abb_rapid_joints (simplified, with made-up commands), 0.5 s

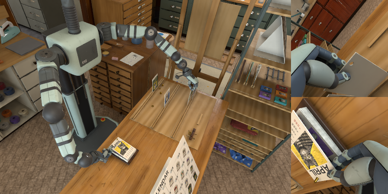R joints 77 36 15 55 -44 -47 77, 472 -239 57, -4 99 -10, 4 -10 -99, 0, tips 14 32 104, 20 46 106, 7 44 105, -8 29 54. L joints 95 38 32 52 8 -7 -45, 677 418 151, 11 1 -99, -99 -8 -11, 0, tips 13 -34 104, 20 -44 105, 4 -43 105, -8 -36 47. Torso joints 821. Base. Camera 915 -620 1048, -37 61 -71, 83 55 4
T_ROB_R: MoveAbsJ [77.0,36.4,15.5,55.2,-44.2,-46.6,76.8], v10, fine, tool0;
T_ROB_R: g_MoveTo 0.1;
T_ROB_R: Set_thumb [14.1,32.2,104.5];
T_ROB_R: Set_index [19.6,45.8,105.8];
T_ROB_R: Set_middle [7.0,44.1,105.0];
T_ROB_R: Set_ring [-8.1,28.6,53.8];
T_ROB_L: MoveAbsJ [95.2,37.6,32.1,51.8,7.6,-6.5,-45.5], v10, fine, tool0;
T_ROB_L: g_MoveTo 0.0;
T_ROB_L: Set_thumb [12.6,-33.8,104.2];
T_ROB_L: Set_index [20.2,-43.9,105.2];
T_ROB_L: Set_middle [4.0,-43.0,105.2];
T_ROB_L: Set_ring [-8.3,-35.9,46.6];
Set_torso [821.5];
Set_base [0.0,0.0,0.0];

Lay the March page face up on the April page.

T_ROB_R: MoveAbsJ [77.1,36.8,15.9,54.5,-44.2,-47.7,77.1], v20, fine, tool0;
T_ROB_R: g_MoveTo 15.5;
T_ROB_R: Set_thumb [13.2,26.0,104.0];
T_ROB_R: Set_index [19.6,54.0,104.7];
T_ROB_R: Set_middle [6.6,53.0,104.8];
T_ROB_R: Set_ring [-8.1,32.1,54.8];
T_ROB_L: MoveAbsJ [105.0,49.5,32.1,64.5,-1.7,-8.7,-57.6], v150, fine, tool0;
T_ROB_L: Set_thumb [14.8,-48.5,98.1];
T_ROB_L: Set_index [17.9,-38.2,102.5];
T_ROB_L: Set_middle [4.1,-35.1,101.2];
T_ROB_L: Set_ring [-8.3,-35.9,46.5];
Set_base [-0.1,-0.1,0.0];
